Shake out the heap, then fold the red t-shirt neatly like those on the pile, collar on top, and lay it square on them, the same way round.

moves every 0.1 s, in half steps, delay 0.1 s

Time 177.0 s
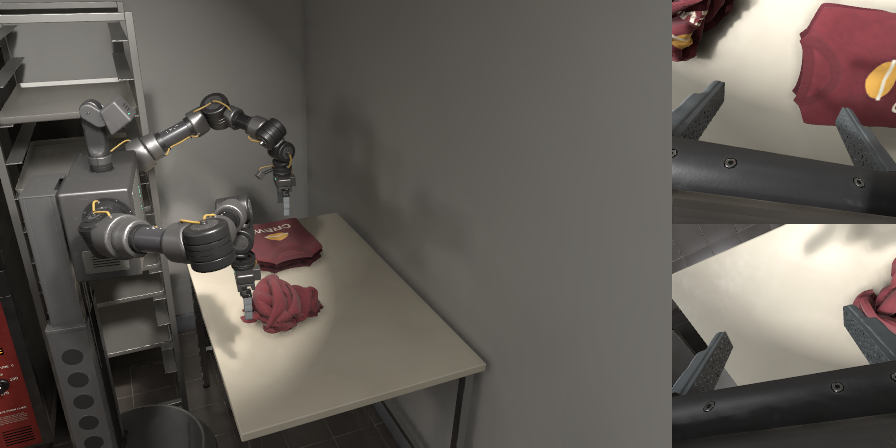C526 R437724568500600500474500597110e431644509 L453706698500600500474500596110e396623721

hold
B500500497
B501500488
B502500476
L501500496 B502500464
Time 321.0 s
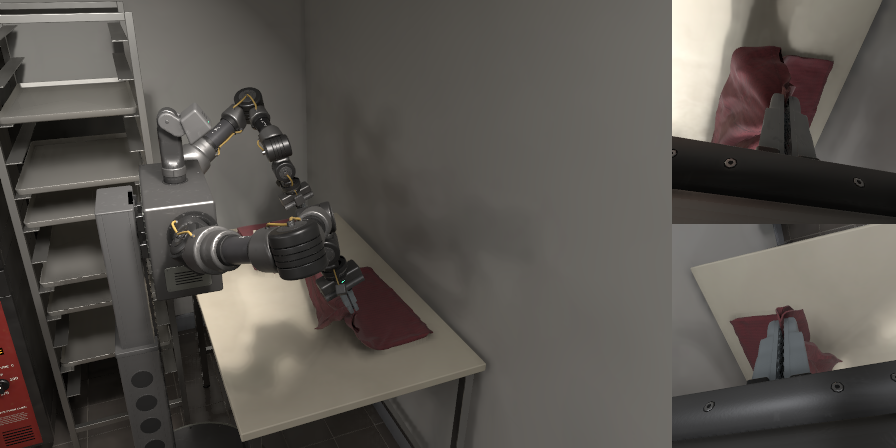C526 R512711546535593514414538465003e482630478 L475714692534593514586463535003e424619728

hold
hold
hold
hold
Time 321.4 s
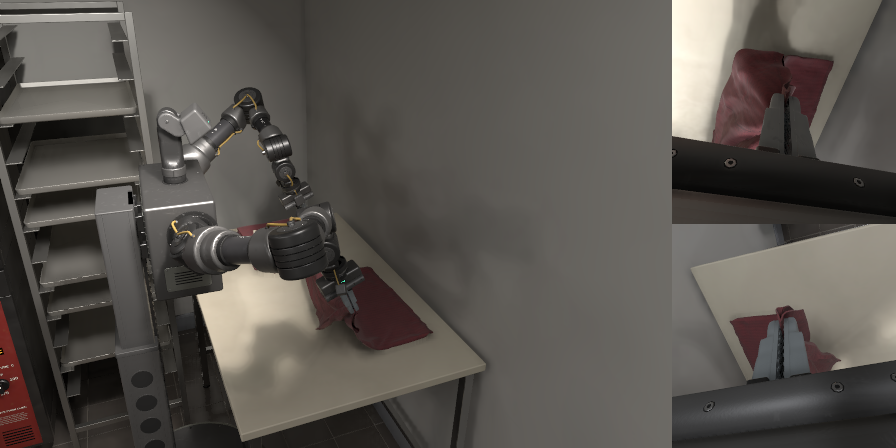C526 R512711546535593514414538465003e482630478 L475714692534593514586463535003e424619728

hold
hold
hold
hold
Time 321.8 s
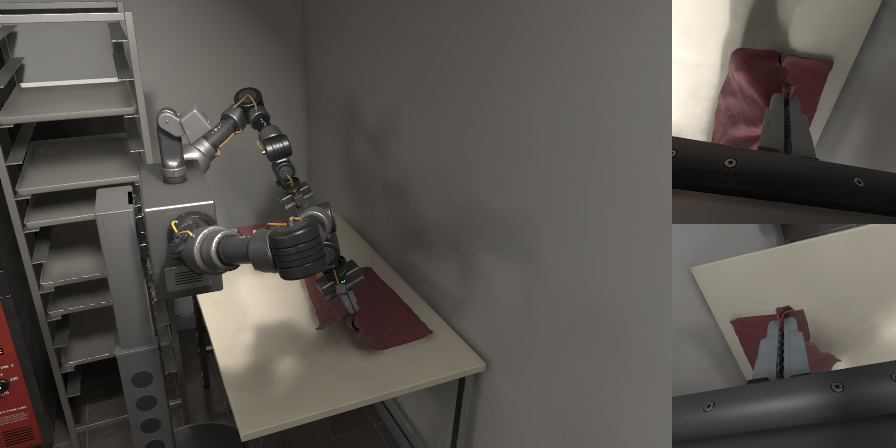C526 R512711546535593514414538465003e482630478 L475714692534593514586463535003e424619728

hold
hold
hold
hold
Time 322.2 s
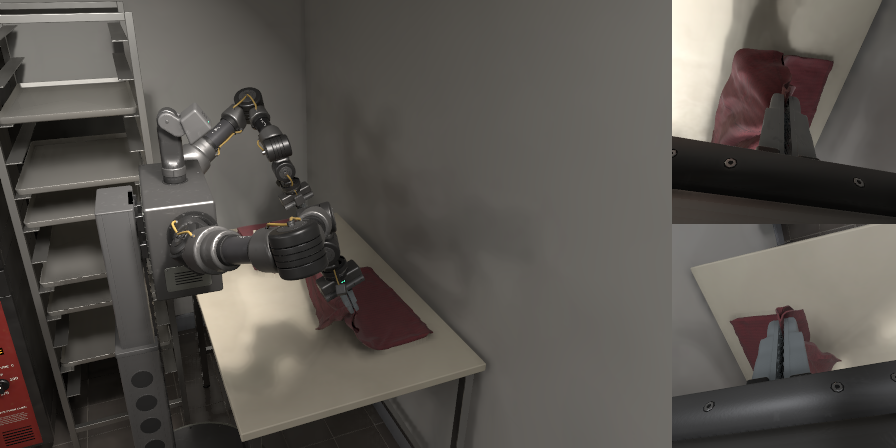C526 R512711546535593514414538465003e482630478 L475714692534593514586463535003e424619728

hold
hold
hold
hold
hold
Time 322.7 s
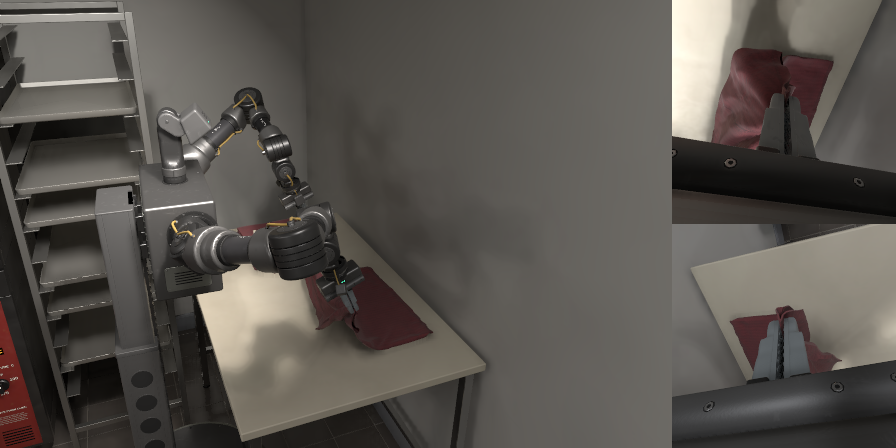C526 R512711546535593514414538465003e482630478 L475714692534593514586463535003e424619728

hold
R500514500499500502500 L500514500
R498532499 L500532500
R500550500499500504500 L500550500
R500560500499500504500 L500560500
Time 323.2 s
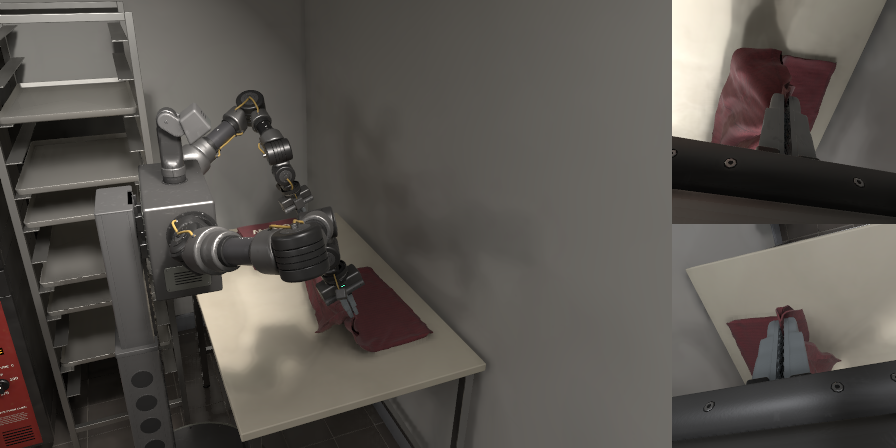C526 R512714546534593514414537465003e483632479 L475717692534593514586463535003e425622728

R500566500498500506500e524544511 L502564501
R502564501496500505500e525548508 L503562503
R510562503498500506500e523540515 L513560506
R519558506498500506500e522540517 L524558510
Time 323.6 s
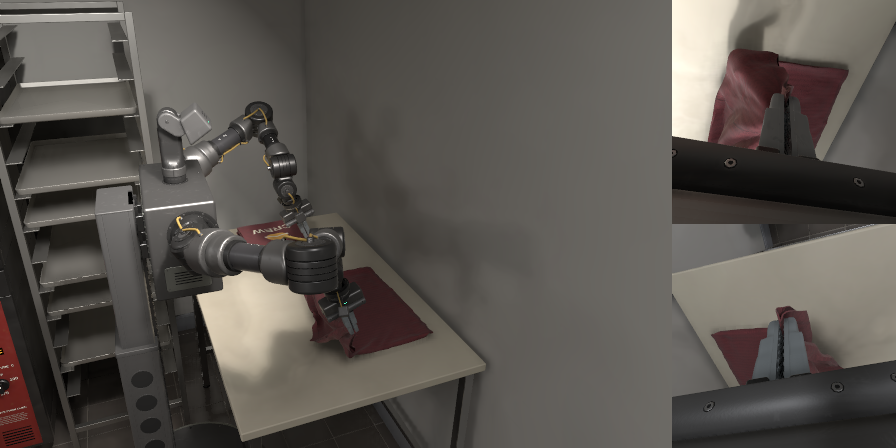C526 R513730546530595512413533464003e488641481 L476732692534593514586463535003e431632729

R529554509498500506500e523544515 L533552514e512558508
R534550511498500506500 L538548518e507558512
R536548511 L542546519e508552507
R536548511497500503500 L542544519
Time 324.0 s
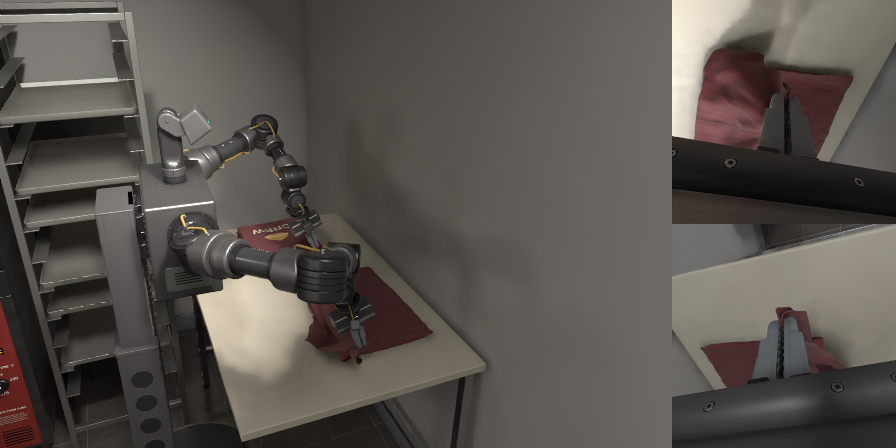C526 R518740547526596511411529464003e493649485 L482742695534593514586463535003e434644730

R534550511496500505500 L543542517501500498500
R534552511498500506500 L543542517501500496500
R534552512498500506500 L545544518
R533552510498500506500 L545542518501500496500
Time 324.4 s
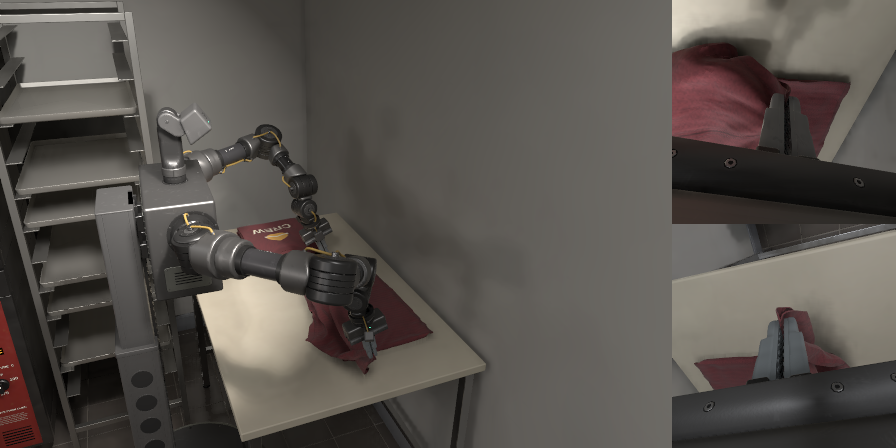C526 R526751550523597509410525463003e498655491 L491752699535593514586462535003e437653730

R534552511498500506500 L547540518501500496500
R536552513499500504500 L546540520501500496500e519530485
R534550512497500503500 L546538520501500496500
R533550510497500503500 L546536520501500496500
